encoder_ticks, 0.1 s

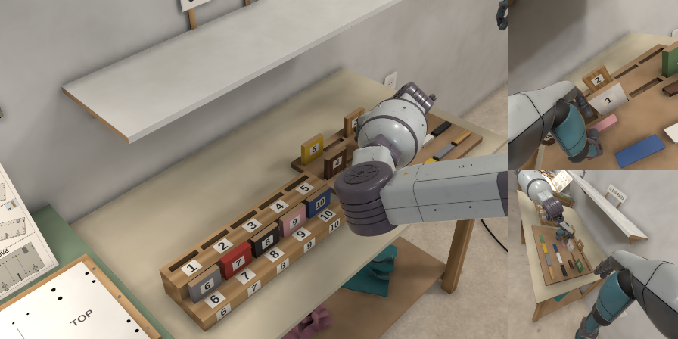R joints 11 62 39 118 88 -87 -19, 508 -531 1081, 0 0 -100, 83 55 0, 119, tips 21 -14 152, 30 130 154, 6 130 155. L joints 89 23 -90 99 30 -75 78, 721 -80 808, 0 1 -100, -100 9 0, 16, tips 24 -33 134, 26 -84 135, 8 -54 93. Torso joints 472. Base. Camera 98 1066 1824, 53 -55 -64, -75 -66 -7
2169,2758,2494,3385,3050,1053,1827,119,21,-14,152,30,130,154,6,130,155,3064,2314,1028,3172,2391,1199,2937,16,24,-33,134,26,-84,135,8,-54,93,472,0,0,2048

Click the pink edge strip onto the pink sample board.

2169,2758,2494,3385,3050,1053,1827,119,21,-14,152,30,130,154,6,130,155,3062,2314,1028,3171,2389,1201,2937,16,24,-32,134,26,-83,135,8,-54,92,472,0,0,2048
